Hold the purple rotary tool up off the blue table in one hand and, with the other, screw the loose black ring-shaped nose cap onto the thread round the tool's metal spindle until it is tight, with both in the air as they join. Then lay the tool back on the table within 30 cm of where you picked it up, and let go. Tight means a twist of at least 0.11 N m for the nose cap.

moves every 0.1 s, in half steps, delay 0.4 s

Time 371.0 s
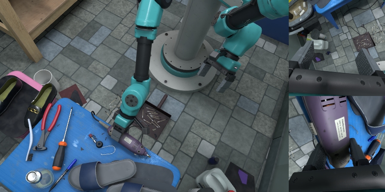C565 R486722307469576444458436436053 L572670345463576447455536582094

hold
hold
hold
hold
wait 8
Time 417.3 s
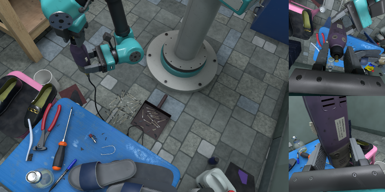C565 R451676365407494463463500593053 L453643364500600500597500475036

L500500500498396501500
L500500500500398500500
L500500500500396500500
L500500500500398500500
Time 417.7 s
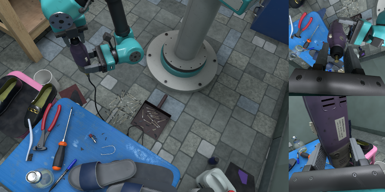C565 R451676365407494463463500593053 L453643364500600500587500550036

L500500500500396500500
L502500499500394500500
L500500500498396501500
L500500500498396501500
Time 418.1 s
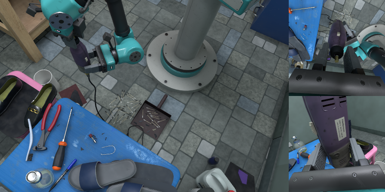C565 R451676365407494463463500593053 L453643364500600500527500596036

L500500500500396500500
L500500500500396500500
L500500500500396500500
L501500502500398500500
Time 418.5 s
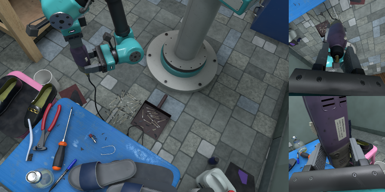C565 R451676365407494463463500593053 L453643364500600500451500587036

L500500500500396500500
L500500500500396500500
L500500500500396500500
L500500500500398500500
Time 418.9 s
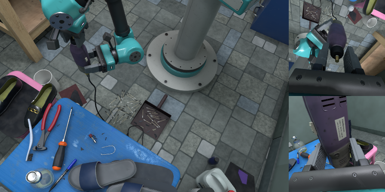C565 R451676365407494463463500593053 L453643364500600500404500528036

L500500500500396500500
L500500500500396500500
L500500500500416500486
L500500500500456500500
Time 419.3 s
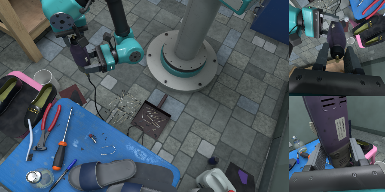C565 R451676365407494463463500593053 L453643364500600500412500452036

hold
hold
L500500500500520500500
L500500500500560500492
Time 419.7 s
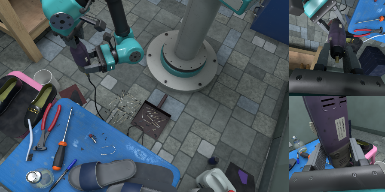C565 R451676365407494464463500593053 L453644364500600500461500408028

L500500500500592500500
L500500500500604500500
L500500500500604500500
L500500500500604500500
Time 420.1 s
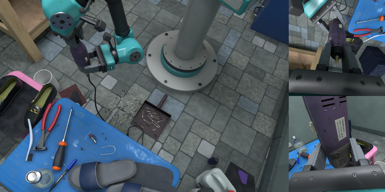C565 R451676365407494464463500593053 L453644364500600500452500412027

L500500500500604500500
L500500500498604501500
L500500500498602501500
L500500500500604500500
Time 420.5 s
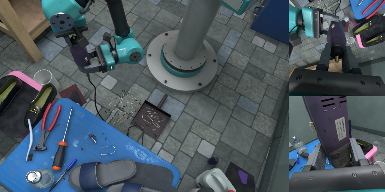C565 R451676365407494464463500593053 L453644364500600501404500470027

L500500500500604500500
L500500500500602500500
L500500500500602500500
L500500500500602500500
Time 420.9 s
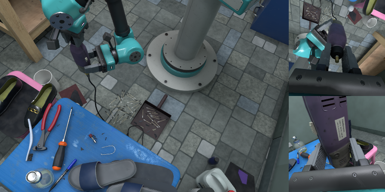C565 R451676365407494464463500593053 L453644364500600500411500546027

L500500500500604500500
L500500500500604500500
L500500500498606501500
L500500500498604501500
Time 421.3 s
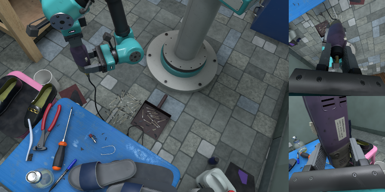C565 R451676365407494464463500593053 L453644364500600501469499595027

L500500500500604500500
L500500500500604500500
L500500500500604500500
L500502500500604500500
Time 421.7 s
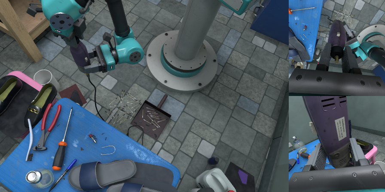C565 R451676365407494464464500593053 L453644364500600500545500589027

L500502500500604500504
L502504499500604500504
L502504499500608500504
L500504500500598500500
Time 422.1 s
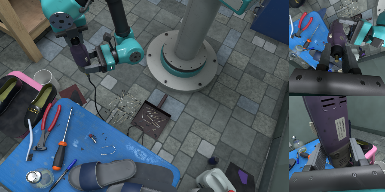C565 R451676365407494464464500593053 L453643364500600500595500532026

L501506502500558500500
hold
L502506499499504498500
hold
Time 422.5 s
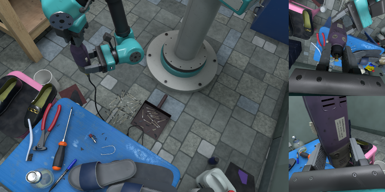C565 R451676365407494464464500593053 L453643364500600500590500457026

hold
hold
hold
hold
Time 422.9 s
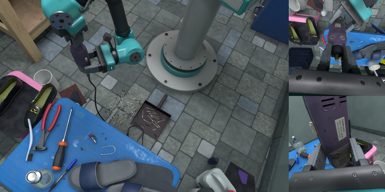C565 R451676365407494464464500593053 L453643364500600500582500443025

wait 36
L501506502500500500525
hold
hold
hold
hold
hold
